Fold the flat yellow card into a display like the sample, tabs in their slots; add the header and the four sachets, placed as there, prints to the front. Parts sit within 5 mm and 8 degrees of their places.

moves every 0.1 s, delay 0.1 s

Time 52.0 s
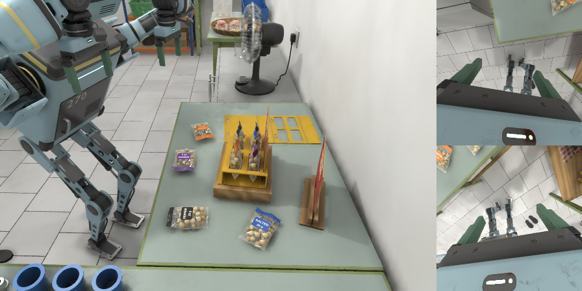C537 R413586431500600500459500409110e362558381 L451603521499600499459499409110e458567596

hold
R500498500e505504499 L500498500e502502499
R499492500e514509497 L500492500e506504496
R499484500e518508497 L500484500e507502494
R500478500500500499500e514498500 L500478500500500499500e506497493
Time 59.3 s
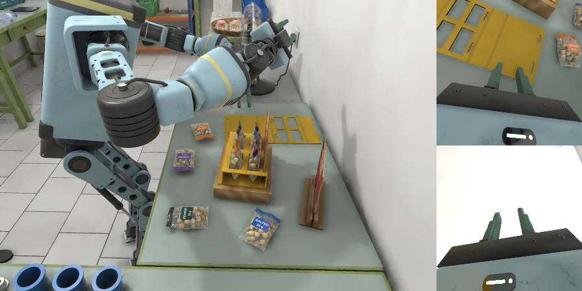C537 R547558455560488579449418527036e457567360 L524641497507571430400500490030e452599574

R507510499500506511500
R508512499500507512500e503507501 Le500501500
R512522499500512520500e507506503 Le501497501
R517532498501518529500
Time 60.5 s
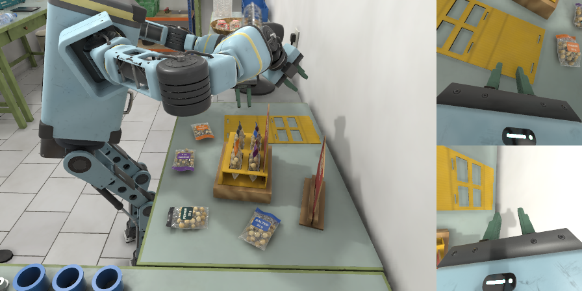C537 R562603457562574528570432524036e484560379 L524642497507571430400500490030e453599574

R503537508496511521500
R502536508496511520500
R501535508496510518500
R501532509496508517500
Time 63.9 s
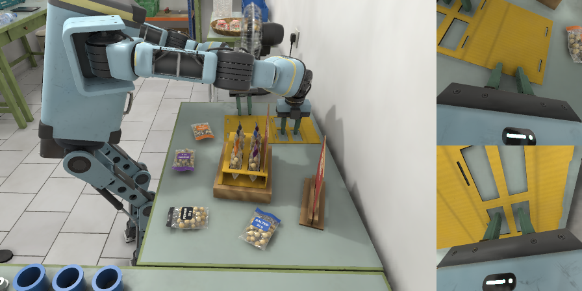C537 R563654468500600500600500496036e507573422 L525650496506570429400500492030e453602569

hold
hold
R500502500500500500471
R500501500 L500511500
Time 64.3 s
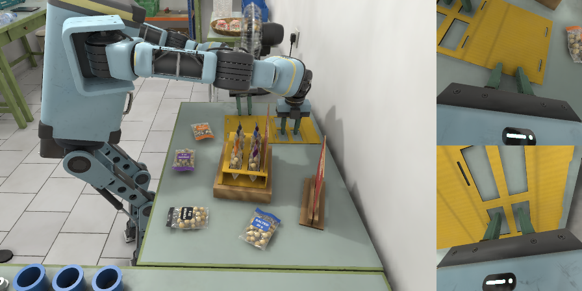C537 R563654468500600500600500496034e507573422 L525650496506570429400500492030e452602569

hold
hold
hold
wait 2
R501495500500500494500
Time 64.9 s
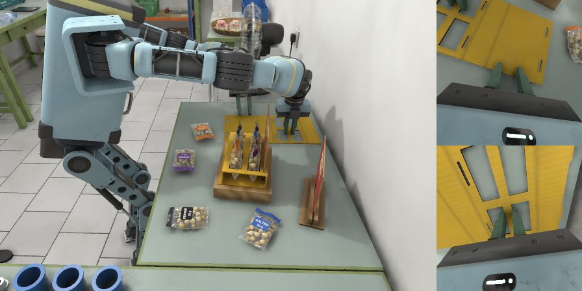C537 R563654468501600500600499496015e507573422 L525650496506570429400500492030e452602569

R500488500499500487500
R499480500499500480500
R497476500499500476500 L500510500
R493474500499500473500
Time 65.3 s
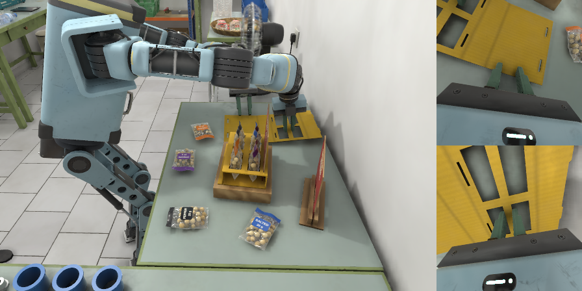C537 R562648468524597498597476496015e504566411 L525650496506570428400500492030e452602569

R490474500499499472500
R487476501500499472500e492492482 L500511501
R484477501500500473500e494497487
R482480501499500473500e497503492
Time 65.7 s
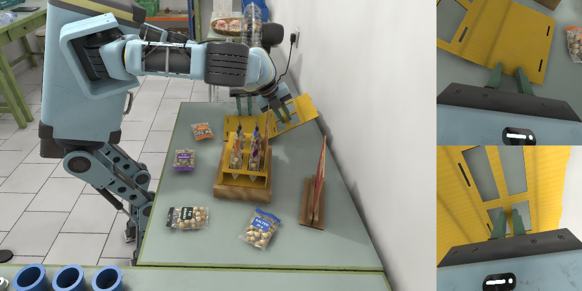C537 R558638468558581497581442497015e502562404 L525650496505570429400500493030e453602568

R482483501499500474500e500507499
R486489501500500482500e501506502
R494495501500500493500e500505500
R506505500500500508500e499498499
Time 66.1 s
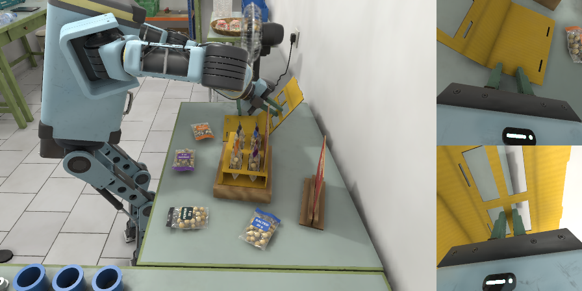C537 R551631468584554496554416498015e501564403 L525650496505570428400500493030e453602568

R516514499501500520500
R519519499501500527500
R518521500501500528500
R514518500501500523500
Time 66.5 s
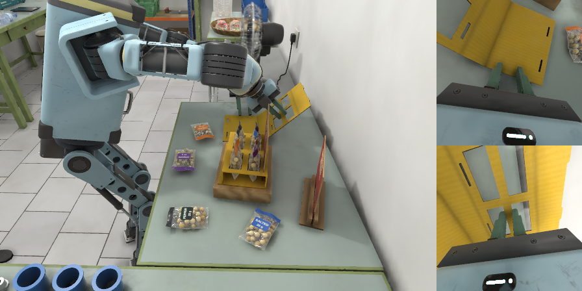C537 R556635468568574497574432497015e501562402 L525650496506570428400500493030e453602568

R510514501501500516500 L500511501
R506508501501500508500
hold
hold
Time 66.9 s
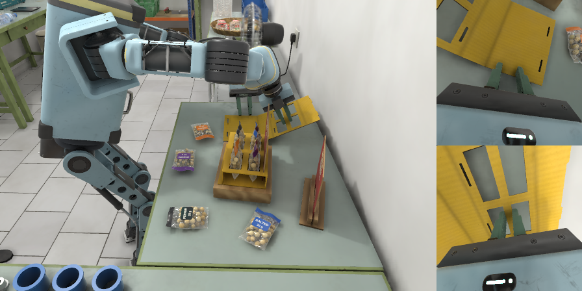C537 R560641468546589498589454497015e502562406 L525650496506570428400500492030e452602568

R499497500500501500540
R498492501500501500540
R498487501500500502540
R502485502500500506540e500489503
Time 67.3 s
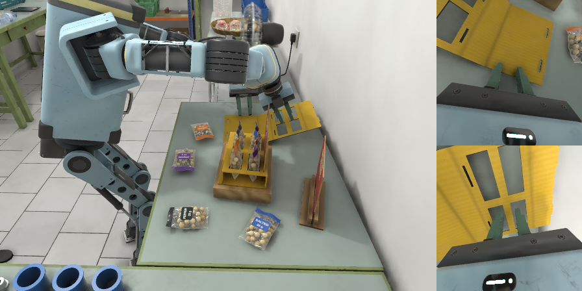C537 R559639468546589498589454496040e502560406 L525650496506570428400500492030e452602568

R515487505500500512537
R526490509500500518500
R527493510501500519500
R523495508501500516500
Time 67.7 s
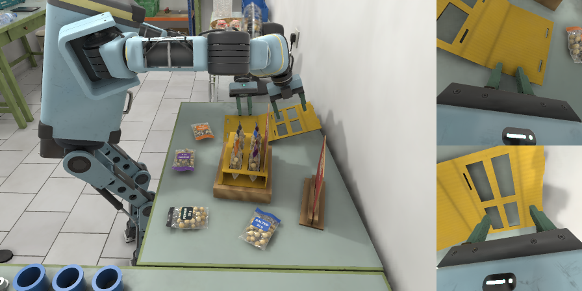C537 R564633470531595498595469496084e504558412 L525650496506570429400501492030e452602568

R522496506501500514500
R521497506501500512500
R518498506500500510500
R514499504500500508500
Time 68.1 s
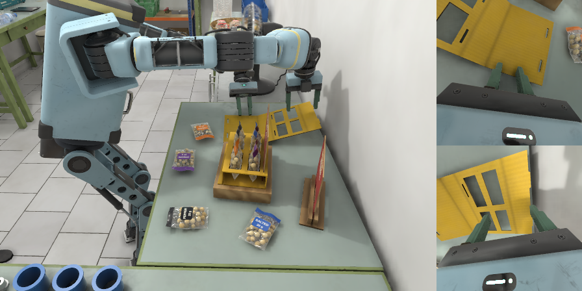C537 R574631474507600500600493496084e508564434 L525650496506570429400500492030e452602568

hold
hold
hold
hold
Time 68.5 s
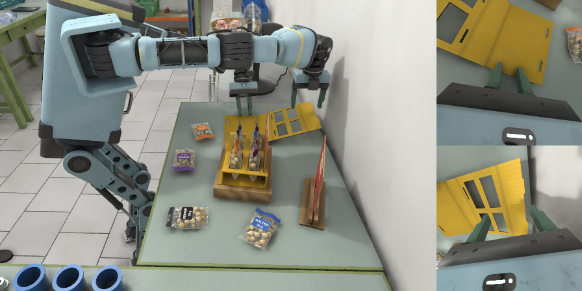C537 R577630475502600500600498496084e508566439 L525650496506570428400501492030e452602568

hold
hold
R502501499
R503502499
R502502500
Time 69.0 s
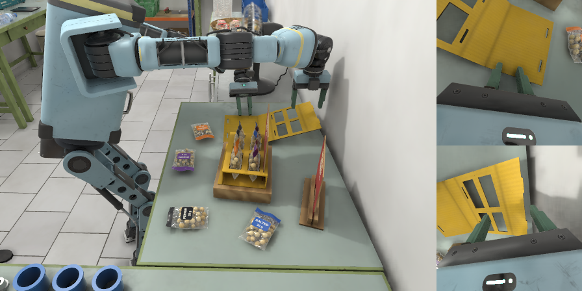C537 R577630474502600500600498496084e509566439 L525650496506570428400501492030e452602568

hold
hold
R501507499500501501500
R501514499
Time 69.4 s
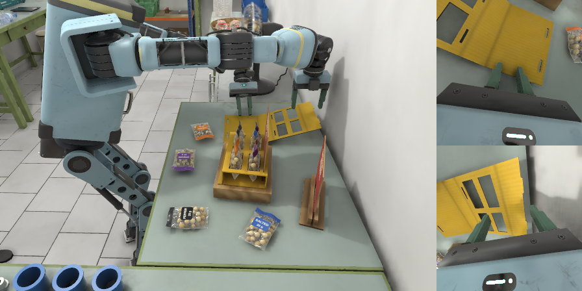C537 R577631474502600500600498495084e508567440 L525650496506570429400501492030e452602568

R501520499500501501500
R502522498500501501500
R501521498
R501516498500500501500
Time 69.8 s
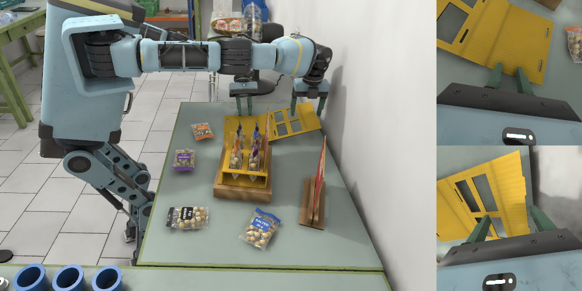C537 R577639474501600500600499494084e508571441 L525650496506570428400501492030e452602568

R499509499
R497503500
R496495500
R495488500e501486486
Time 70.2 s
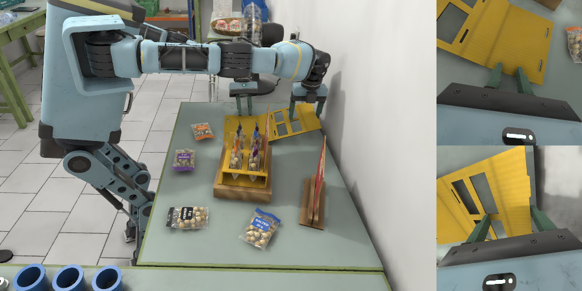C537 R576641474500600500600500494084e508573441 L525650496506570428400501492030e452602568

R492480500e501480483
R489475500
R486473501
R484474501
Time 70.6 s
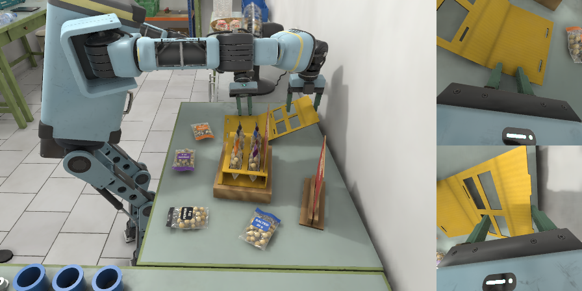C537 R571631474500600500600500494084e508563431 L525650496506570428400501492030e452602568

R482475501
R481477501
R479479501
R478480501e494483482
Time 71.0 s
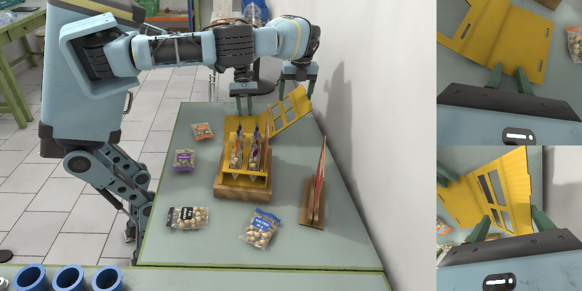C537 R564621474500600500600500494084e507558424 L525650496506570428400501492030e452602568

R476482502
R476484502
R479488501
R485492501
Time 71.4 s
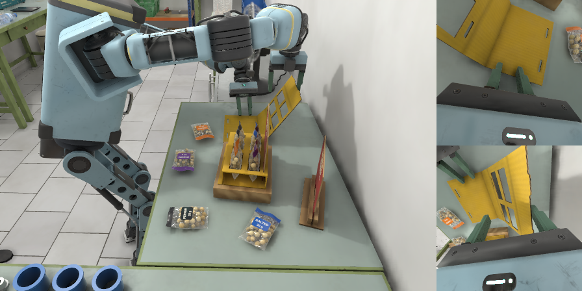C537 R553613475500600500600500494084e504552417 L525650496506570428400501492030e453602569

R493497501
R498500500
hold
R501501500
R501501500500500500460
R501501500500500500460
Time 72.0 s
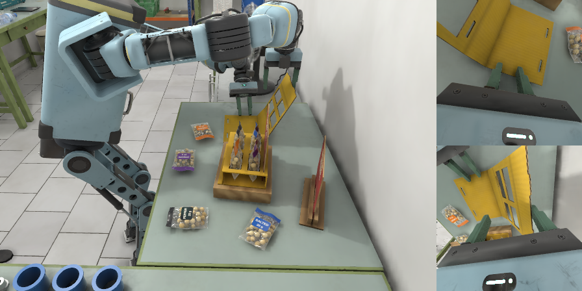C537 R550611475500600500600500494084e503550414 L525650496506570428400501492030e453602569

R501501500500500501460
hold
R501501500500500500460
R501501500500500500460
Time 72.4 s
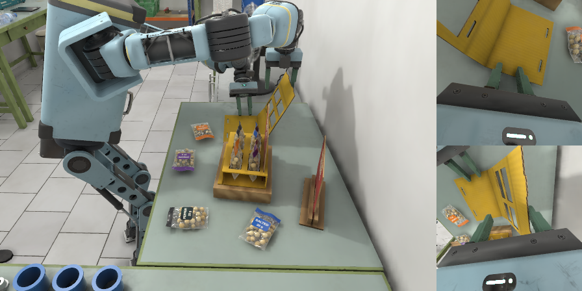C537 R550611475499600500600501494059e503550414 L525650496506570428400501492030e453602569

R501501500500500500460
R501502500500500500463
hold
hold
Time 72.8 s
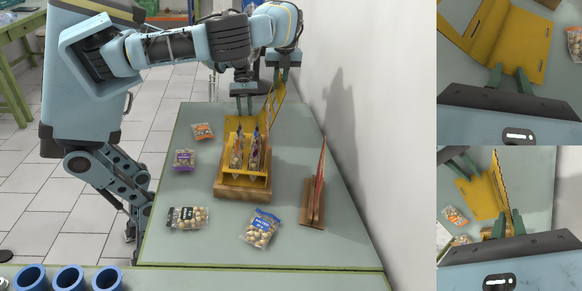C537 R550611475500600500600500494009e503550414 L525650496506570428400501492030e453602569

hold
hold
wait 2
R497500500500500495500
R491499501499500489500
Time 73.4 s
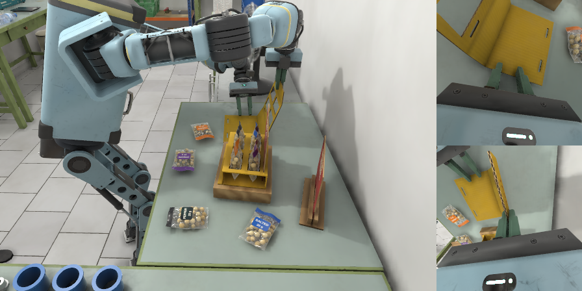C537 R550612475499600500600501494002e504551414 L525650496506570428400501492030e453602568

R485500501498500482500
R482502501498500479500e490490480
R483506500498500480500e492492485
R487510500498500483500
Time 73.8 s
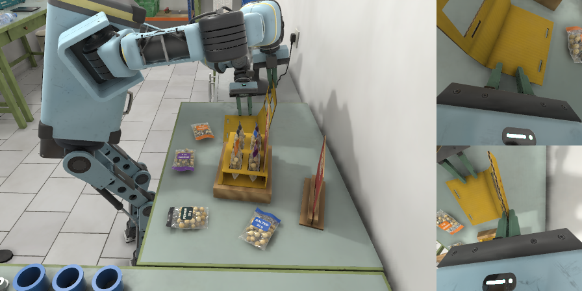C537 R544610475522597499597477494002e500547407 L525650496506570428400501492030e453602568

R492513500499500488500 L500512501
R496513500499500491500
R498513500499500491500
R499512500499500492500
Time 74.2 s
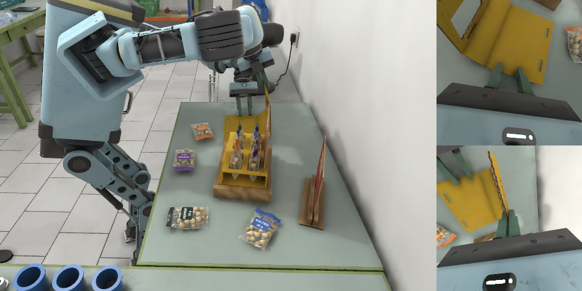C537 R539614476543590498590456494002e499547404 L525650496506570428400501492030e452602568

R499510500499500494500 L500511501
R500507500499500495500
R501505500
hold
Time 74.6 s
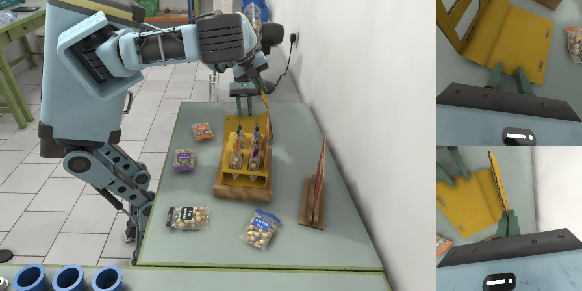C537 R537616476551586497586449495002e499548404 L525650496506570428400501492030e452602568

hold
R513503499499500497500
R524504498499500494500
R536507498499500490500e504505507
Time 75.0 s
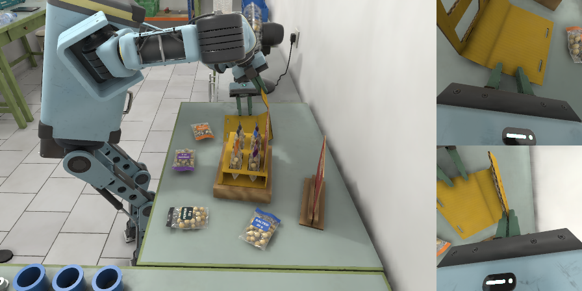C537 R540617476554584497584446495002e500549405 L525650496506570428400501492030e453602568

R545511497499500487500e505507508
R546516497499500486500e507512511
R544522498499500486500
R539528498499500486500
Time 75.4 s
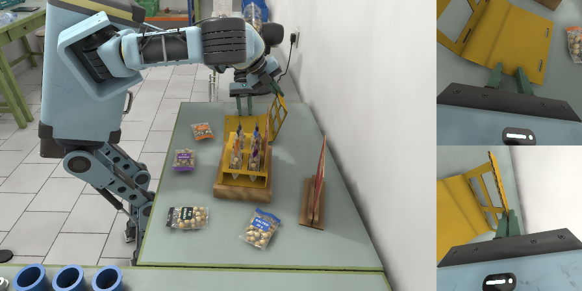C537 R557621475568574496574432495002e502554408 L525650496506570428400501492030e453602568

R535531498499500487500
R527530499499500489500
R519524499499500493500
R508507499500501502500e501510501
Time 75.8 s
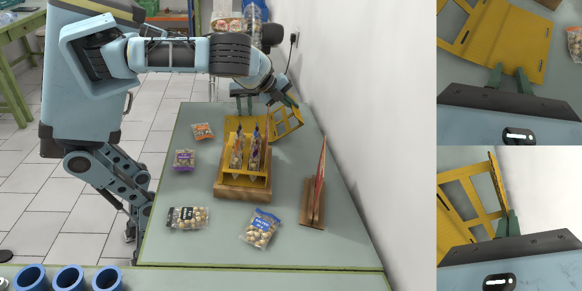C537 R569633474579561496561421496002e505563413 L525650496506570428400500492030e453602568

R498489499500501513500e497496492
R489476499501501522500e495488488
R484471499501501527500e496483493
R484476500501501524500
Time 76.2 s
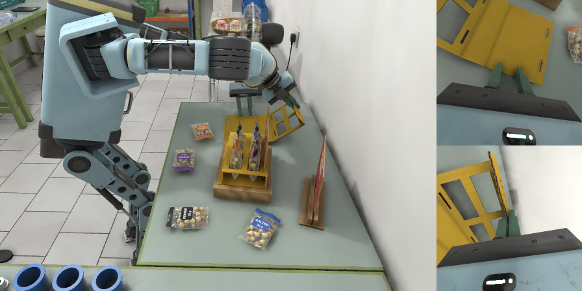C537 R567627474563578497578437496002e503559409 L525650496506570428400501492030e453602568

R487482500501500518500
R493491500500500509500
R498497500500500503500
hold
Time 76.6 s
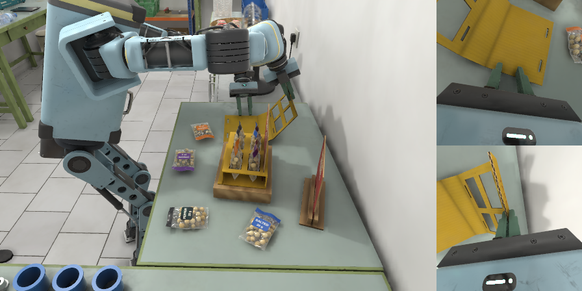C537 R562621474544590498589456495002e503556409 L525650496506570428400501492030e453602568

hold
R501500500500500500540
R501499500500500500540
R498493500500500500534
